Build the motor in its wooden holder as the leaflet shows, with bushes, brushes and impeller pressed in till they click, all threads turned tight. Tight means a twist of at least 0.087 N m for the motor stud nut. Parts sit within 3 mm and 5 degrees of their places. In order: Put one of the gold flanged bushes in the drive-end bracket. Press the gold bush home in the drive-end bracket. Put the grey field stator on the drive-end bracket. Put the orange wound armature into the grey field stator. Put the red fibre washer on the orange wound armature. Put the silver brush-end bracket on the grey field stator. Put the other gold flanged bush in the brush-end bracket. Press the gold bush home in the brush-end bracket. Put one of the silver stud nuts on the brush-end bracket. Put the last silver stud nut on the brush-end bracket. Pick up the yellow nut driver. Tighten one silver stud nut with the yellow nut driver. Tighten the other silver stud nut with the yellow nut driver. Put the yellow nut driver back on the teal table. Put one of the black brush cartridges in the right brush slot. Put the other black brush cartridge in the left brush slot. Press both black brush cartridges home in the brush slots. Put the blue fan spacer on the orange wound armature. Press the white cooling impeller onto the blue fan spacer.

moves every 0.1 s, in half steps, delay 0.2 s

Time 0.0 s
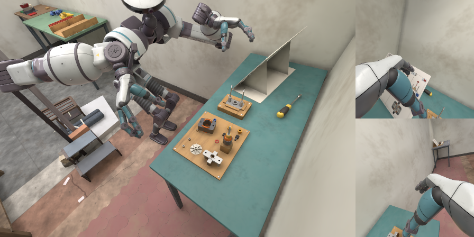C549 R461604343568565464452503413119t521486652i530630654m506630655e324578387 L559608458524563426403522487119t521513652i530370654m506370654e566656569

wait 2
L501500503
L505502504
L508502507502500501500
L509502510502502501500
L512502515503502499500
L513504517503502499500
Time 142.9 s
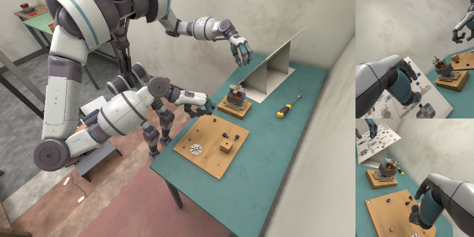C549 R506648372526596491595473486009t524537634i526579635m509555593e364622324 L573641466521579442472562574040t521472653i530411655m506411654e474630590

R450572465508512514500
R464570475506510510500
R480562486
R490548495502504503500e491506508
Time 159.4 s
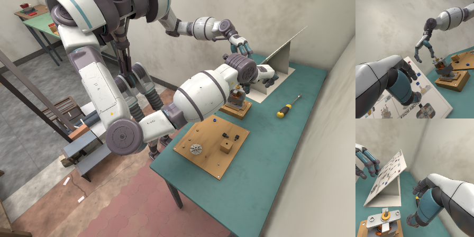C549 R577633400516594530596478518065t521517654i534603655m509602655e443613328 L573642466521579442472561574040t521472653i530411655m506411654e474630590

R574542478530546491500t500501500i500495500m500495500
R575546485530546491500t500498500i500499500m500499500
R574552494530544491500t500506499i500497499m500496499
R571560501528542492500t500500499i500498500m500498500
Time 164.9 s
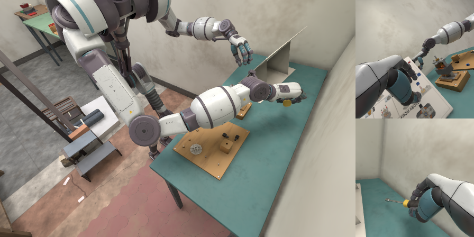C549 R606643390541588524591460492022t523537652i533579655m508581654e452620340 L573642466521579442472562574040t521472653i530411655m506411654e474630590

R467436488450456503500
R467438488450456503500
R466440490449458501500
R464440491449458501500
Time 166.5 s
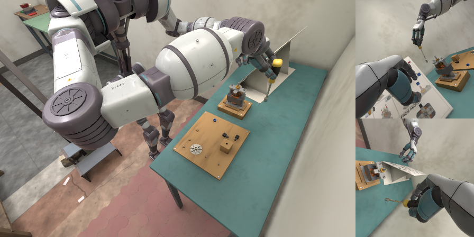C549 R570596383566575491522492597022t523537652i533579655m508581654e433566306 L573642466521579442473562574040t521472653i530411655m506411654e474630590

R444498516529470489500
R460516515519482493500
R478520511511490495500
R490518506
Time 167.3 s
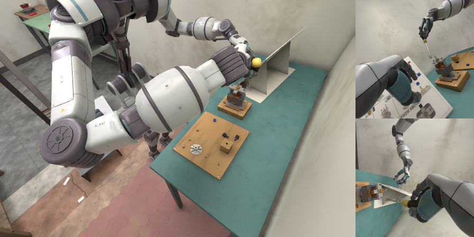C549 R557596387571567523497471596022t523537652i533579655m508581654e420585306 L573642466521579442472562574040t521472653i530411655m506411654e474630590

hold
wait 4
R504506502503496505500
R507512503504494510500
R508516505504494510500e519502505
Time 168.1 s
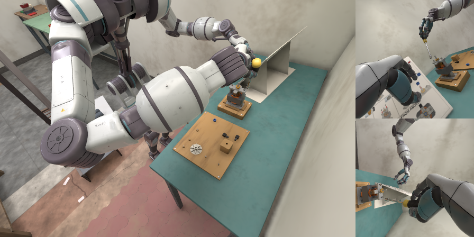C549 R557597387570568523497470595022t523537652i533579655m508581654e421586307 L573641466521579442472562574040t521472653i530411655m506411654e474630590

R507516503501496506500e511500503
R501514502e507504503
R500508500e501504502
Re498504501
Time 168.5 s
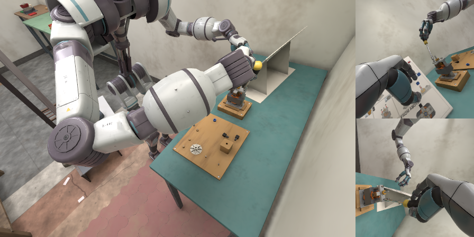C549 R558600388566571527495469595022t523537652i533579655m508581654e424586308 L574642466521579442472561574040t521472653i530411655m506411654e474630590

R500502500
R501500502
R500502504
R500500507
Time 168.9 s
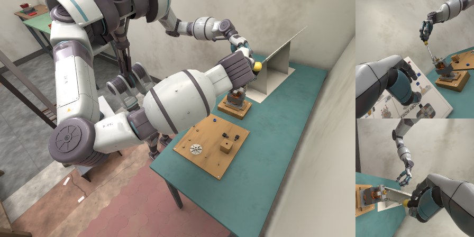C549 R558601388566571527495469595022t523537652i533579655m508581654e424587308 L573642466521579442472562574040t521472653i530411655m506411654e474630590

R500498507
R501498509
R505496511498500501500
R510492520493500507500
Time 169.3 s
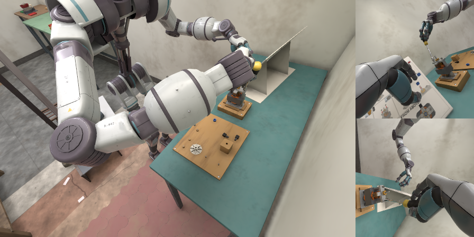C549 R558601389566571527495469595022t523537652i533579655m508581654e424587308 L573642466521579442472562574040t521472653i530411655m506411654e474630590

R515488528486502511500e543442497
R518484536480502513500
R516484542477502512500
R512486542473504510500t505532488i497479492
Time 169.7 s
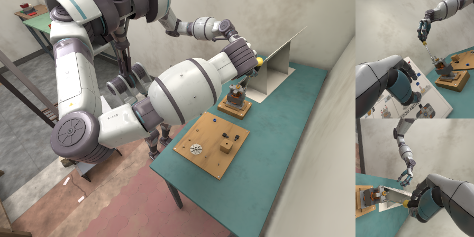C549 R561599395561577517498479598022t522537652i533579655m508581654e432577308 L573642466521579442472561574040t521472653i530411655m506411654e474630590

R508488544474504507500
R504488545474506504500
R499492545475506501500e544428515
R495494545474506500500
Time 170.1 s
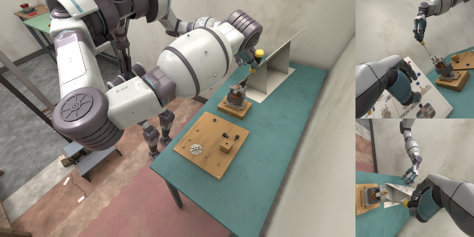C549 R562597402558582502502496600022t523537652i533579655m508581654e443563310 L573642466521579442472561574040t521472653i530411655m506411654e474630590

R493496542475504497500
R493500530482504497500
R496502517489502497500
R497502507
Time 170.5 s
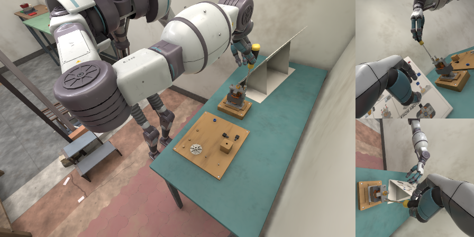C549 R561597410558580485506514599022t523537652i533579655m508581654e450551313 L573642466521579442472562574040t521472653i530411655m506411654e474630590

R498500501499500498500
hold
hold
hold
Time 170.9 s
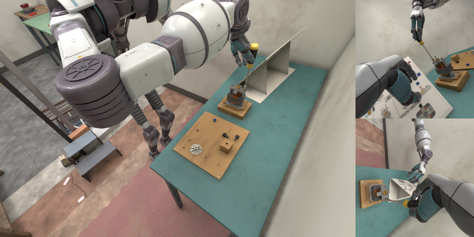C549 R561597410559579484506515599022t523537652i533579655m508581654e451550314 L573642466521579442472561574040t521472653i530411655m506411654e474630590

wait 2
R500502500
R500506500t503525492i498484494m500486494
R500506500t501509498i499495498m500495498
Rt500499500i500501500m500501500
R500500500
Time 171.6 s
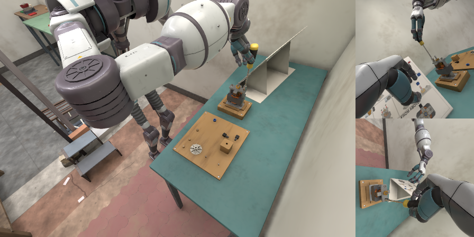C549 R561598410559579484506515599023t523537652i533579655m508581654e451551314 L573642466521579442472562574040t521472653i530411655m506411654e474630590

hold
Rt500500499i500501500m500501500
Rt500498500i500503500m500503500
Rt499493500i500509499m500507499
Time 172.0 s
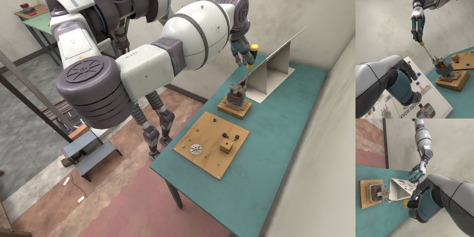C549 R561598410559579484506515599027t523534652i533581655m508583655e451551314 L573642466521579442472562574040t521472653i530411655m506411654e474630590

Rt499493501m501506500
Rt499495501i500505500m501503500
R500500500498496501500i501500500
R502498496496476509500
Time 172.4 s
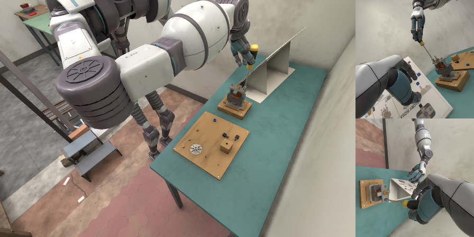C549 R561598410559579484506515599040t522528653i533589654m508589654e451551313 L573642466521579442472562574040t521472653i530411655m506411654e474630590

R506492494494454518500i500499500
R507490493495442522500
R509492495492438521500
R510492496489438521500e564500543
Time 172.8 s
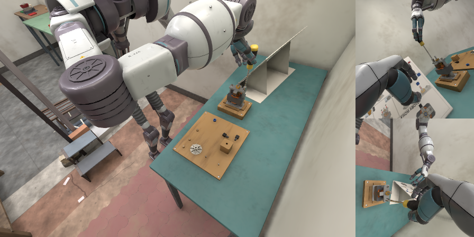C549 R561597410556583494484518597041t522527653i534588654m509589654e455553316 L573641466521579442472561574040t521472653i530411655m506411654e474630590

R509490499486438520500e572486552
R507490500483438518500e573476558
R507492500482438516500e570472560
R507492500481438514500e569468563
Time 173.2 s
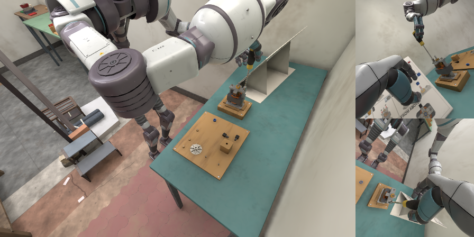C549 R562595409543590509443520580041t522527653i533588655m509589654e468552325 L573642466521579442472561574040t521472653i530411655m506411654e474630590

R507494500477438512500e566466565
R507492503475438508500
R505490504475438506500e548456560
R503492505476440503500e540430558
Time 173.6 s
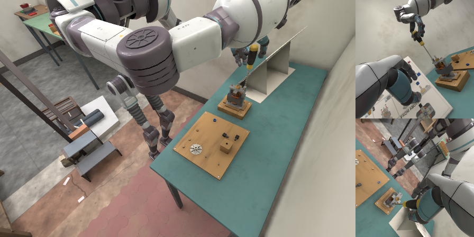C549 R563594409531594513413522545041t522527653i533588655m509589654e480546337 L573642466521579442472561574040t521472653i530411655m506411654e474630590

R502492503474440500500e531428551
R502490503475438497500e522422547
R501496502476442496500t500502500i500499500m500499500e515430540
R500492500483462496500t500505500i500495500m500495500
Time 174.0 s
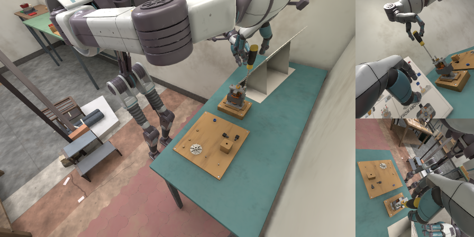C549 R563593410525596509403525495041t522527653i533588655m509589654e487533347 L573642466521579442472561574040t521472653i530411655m506411654e474630590

hold
Rt499505500i500495500m500495500
Rt499504500i500495500m500495500
R502500499t500504500m500495500
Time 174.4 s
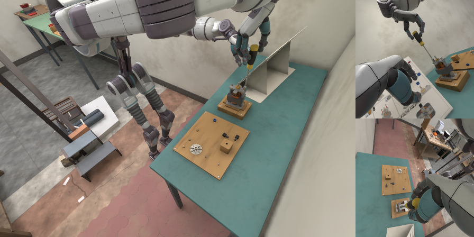C549 R563592410525597506406526477032t522531653i533584655m509584654e488527350 L573642466521579442472562574040t521472653i530411655m506411654e474630590

Rt500504499i500498499m500499499
Rt501513496i499495498m500496498
R500500500500508500500t502519495i499492498m500494497
R500500500500546500500t502517495m500493497e498500497
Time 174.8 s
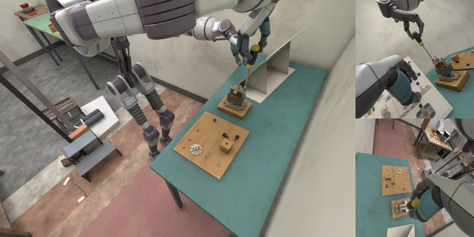C549 R564592410525597506406526477027t521534653i534582654m509581654e488527350 L573642466521579442472562574040t521472653i530411655m506411654e474630590

R499500503500588500500i499490498m500491497e494500490
R500500504500612500500t502517495
R503500505500616500500t502518495i498489497m499490497e479500473
R504500502501618497500t502520494m499489496e472492466
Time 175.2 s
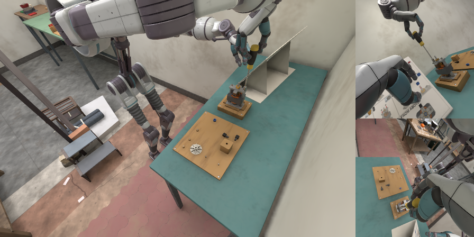C549 R563592410525597495405526516024t521536653i534581655m509581654e487527349 L573642466521579442472561574040t521472653i530411655m506411654e474630590

R504500502501618497500t503520494e464482461
R503502501502618499500t503519495m500490497
R503500501502618499500t503518495i499490497m500491497e453468458
R504500500501618497500
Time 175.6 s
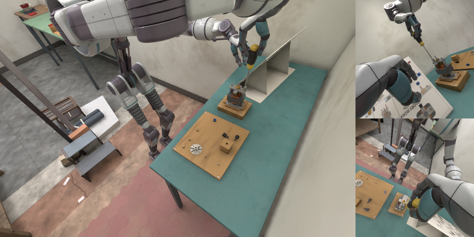C549 R564592410514596477447527580024t521536653i533581654m508581654e481525342 L573642466521579442472562574040t521472653i530411655m506411654e474630590

R504500500501618497500t502516495i499491497m500492497e446436470
R503502498501612497500t502516496
R502500499501606497500i498492498e458414500
R502500499501602497500
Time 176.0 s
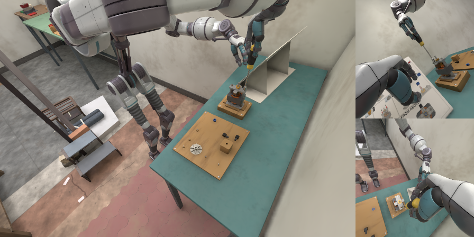C549 R564592410493596474523527594024t521536653i534580654m509581654e472513337 L573642466521579442472562574040t521472653i530411655m506411654e474630590

R502500499499600498500e469392538
R502500499499598498500e476388557
R501500497499596498500e482380581
R501500497499594498500
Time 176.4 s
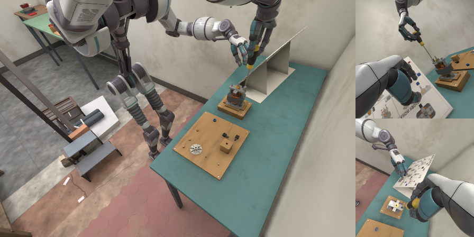C549 R564592410478596485579527556024t521536653i534581654m509581654e466493344 L573641466521579442473562574040t521472653i530411655m506411654e474630590

R499500498497594499500t503515496m500493498e495390618
R499500498498594501500i499492498e501402631
R498500497498594501500t503514497e504432610
R498500497498594501500e510472562
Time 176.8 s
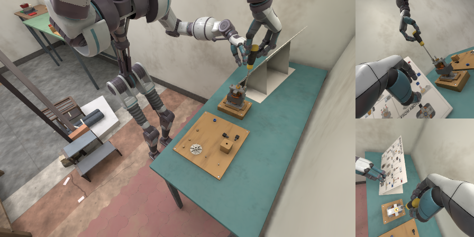C549 R564592410474597502596526495024t521536653i534581655m509581654e465472365 L573641466521579442473562574040t521472653i530411655m506411654e474630590

R497500495497594499500e516504518
R497500495498600501500t502513497i499493498m500494498e526528493
R498502497498606501500t501511497e535550474
R497502499498612501500t501510497i499494498m500495498e544570461
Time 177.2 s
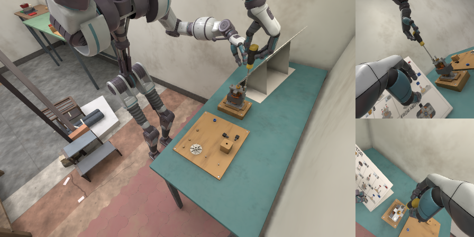C549 R563592410483597519567526431024t522536653i534581655m509581654e468471372 L573642466521579442472561574040t521472653i530411655m506411654e474630590

R497502502498614504500t501509497e549588454
R497502502498586504500t501510497e538574463
R498500501499540503500t502512497i498493498m500494498
Rt502517496i498492498m499493498
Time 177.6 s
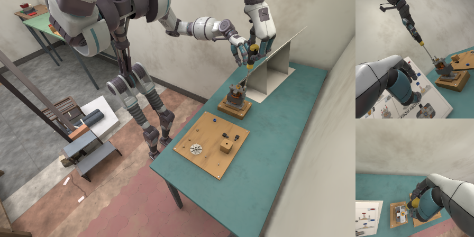C549 R564592410499597526508526404025t522535653i534581654m509580654e476486364 L573642466521579442472561574040t521472653i530411655m506411654e474630590

R498500501t503519495i498491498m499492497
Rt502513497i499493498m500494498
Rt502511497
Ri499493498
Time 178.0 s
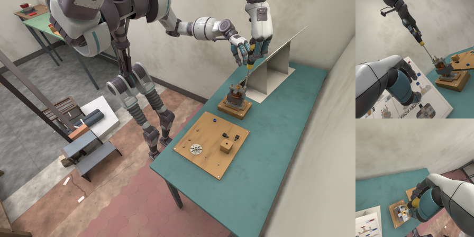C549 R563592410500597526500526403024t522536653i534581654m508581654e476487363 L573641466521579442472562574040t521472653i530411655m506411654e474630590

R497500502t501510497m500495498
R492500502t501507499i499496499m500497499
R494500501500502500500t500502500i500499500m500499500
Rt501500500i500501500m500501500
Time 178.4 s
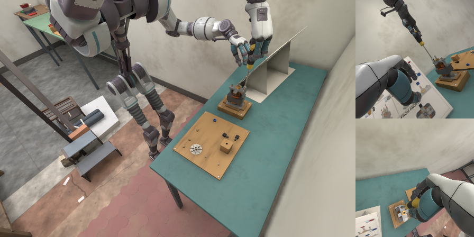C549 R563592410500597526500526403025t522535653i534581654m509580654e476486363 L573642466521579442472561574040t521472653i530411655m506411654e474630590

Rt500500499
Rt500499500i500501500m500502500
R500500500t500499500i500501500m500502500
Rt500496500i500504500m500505500
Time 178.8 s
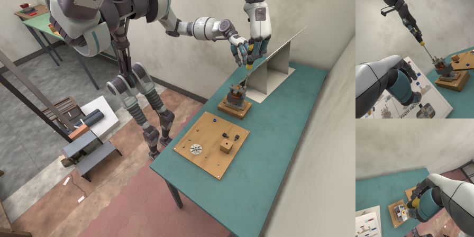C549 R563592410500597525499525403027t522534653i534582654m509581654e476486363 L573642466521579442472562574040t521472653i530411655m506411654e474630590

Rt500495500i500507500m500506500
Ri500505500
hold
R500500500500486500500
